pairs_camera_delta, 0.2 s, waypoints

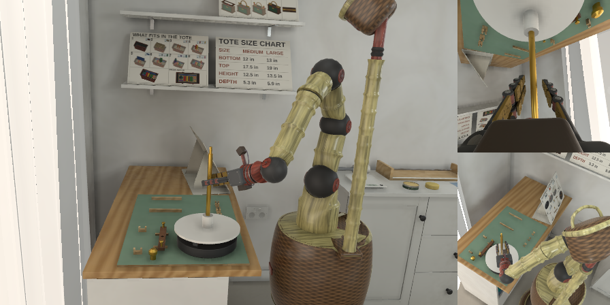R -60 101 1402, -71 18 68, -66 15 -73, 40. Camera 714, 5 -97 -26

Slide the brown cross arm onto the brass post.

position x=+3 y=+0 z=-3
